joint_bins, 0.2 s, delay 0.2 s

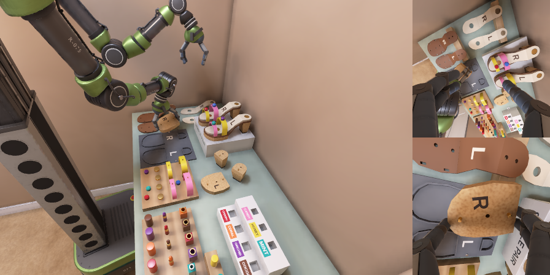R joints -37 15 67 13 -106 32, 433 54 905, 22 1 -98, 97 11 22, 106, tips 0 -61 146, 12 62 147, -12 62 147. L joints -11 24 105 19 -92 157, 604 81 1211, 0 0 -100, 75 -66 0, 74, tips 0 46 145, 12 -45 147, -12 -45 147. Torso joints 835. Base. Camera 188 -795 1539, 39 66 -64, 88 -47 5

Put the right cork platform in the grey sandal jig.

124 129 118 139 127 147 185 128 128 128 128 128 128 128 128 128 128 128 128 128 128 128 150 128 128 128 128 128 128 128 128 128 128 128 128 128
